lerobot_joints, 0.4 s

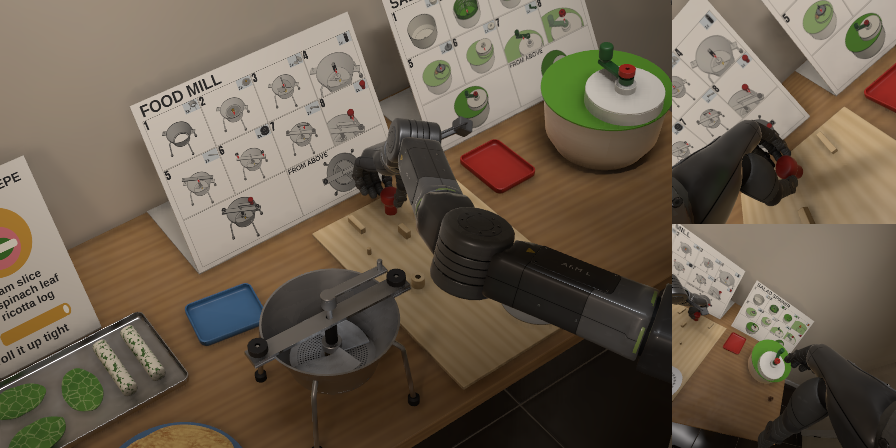R joints 137 13 -69 82 -91 112 -112, 436 -10 442, 0 0 -100, 100 0 0, 96, tips 15 -12 123, 21 106 124, 4 106 125, -13 107 122, -28 104 102. L joints 107 41 -113 60 88 -45 28, 708 353 50, 0 0 -100, -100 -6 0, 27, tips 15 -26 124, 21 -67 125, 4 -68 125, -12 -63 121, -28 -64 109. Torso joints 195. Base. Camera -566 945 1350, 67 -26 -70, -41 -91 -6
{"right_j1.pos": 137.3, "right_j2.pos": 13.4, "right_j3.pos": -68.9, "right_j4.pos": 81.7, "right_j5.pos": -91.3, "right_j6.pos": 111.6, "right_j7.pos": -111.6, "right_grip.pos": 100, "right_thumb_x.pos": 15.0, "right_thumb_y.pos": -12.0, "right_thumb_z.pos": 123.1, "right_index_x.pos": 21.1, "right_index_y.pos": 105.6, "right_index_z.pos": 124.2, "right_middle_x.pos": 4.0, "right_middle_y.pos": 106.2, "right_middle_z.pos": 125.3, "right_ring_x.pos": -12.5, "right_ring_y.pos": 106.7, "right_ring_z.pos": 121.6, "right_little_x.pos": -28.2, "right_little_y.pos": 104.4, "right_little_z.pos": 102.2, "left_j1.pos": 107.4, "left_j2.pos": 40.9, "left_j3.pos": -113.3, "left_j4.pos": 59.8, "left_j5.pos": 88.1, "left_j6.pos": -44.7, "left_j7.pos": 28.1, "left_grip.pos": 28, "left_thumb_x.pos": 14.9, "left_thumb_y.pos": -25.8, "left_thumb_z.pos": 124.0, "left_index_x.pos": 21.5, "left_index_y.pos": -67.1, "left_index_z.pos": 125.3, "left_middle_x.pos": 4.2, "left_middle_y.pos": -68.2, "left_middle_z.pos": 125.1, "left_ring_x.pos": -12.2, "left_ring_y.pos": -62.7, "left_ring_z.pos": 121.5, "left_little_x.pos": -27.5, "left_little_y.pos": -64.4, "left_little_z.pos": 109.1, "t1.pos": 195.4, "forward.pos": 0.0, "left.pos": 0.0, "turn_left.pos": 0.0}

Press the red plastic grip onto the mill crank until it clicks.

{"right_j1.pos": 137.2, "right_j2.pos": 13.4, "right_j3.pos": -68.9, "right_j4.pos": 81.8, "right_j5.pos": -91.3, "right_j6.pos": 111.6, "right_j7.pos": -111.6, "right_grip.pos": 100, "right_thumb_x.pos": 14.9, "right_thumb_y.pos": -11.9, "right_thumb_z.pos": 123.1, "right_index_x.pos": 21.1, "right_index_y.pos": 105.6, "right_index_z.pos": 124.3, "right_middle_x.pos": 3.9, "right_middle_y.pos": 106.2, "right_middle_z.pos": 125.3, "right_ring_x.pos": -12.6, "right_ring_y.pos": 106.7, "right_ring_z.pos": 121.6, "right_little_x.pos": -28.2, "right_little_y.pos": 104.3, "right_little_z.pos": 102.2, "left_j1.pos": 111.2, "left_j2.pos": 40.9, "left_j3.pos": -114.1, "left_j4.pos": 60.1, "left_j5.pos": 90.4, "left_j6.pos": -47.4, "left_j7.pos": 26.9, "left_grip.pos": 12, "left_thumb_x.pos": 15.9, "left_thumb_y.pos": -39.9, "left_thumb_z.pos": 121.3, "left_index_x.pos": 20.5, "left_index_y.pos": -58.1, "left_index_z.pos": 123.3, "left_middle_x.pos": 4.1, "left_middle_y.pos": -63.3, "left_middle_z.pos": 124.2, "left_ring_x.pos": -12.2, "left_ring_y.pos": -62.1, "left_ring_z.pos": 121.5, "left_little_x.pos": -27.5, "left_little_y.pos": -63.8, "left_little_z.pos": 109.0, "t1.pos": 195.7, "forward.pos": -0.1, "left.pos": 0.0, "turn_left.pos": 0.0}
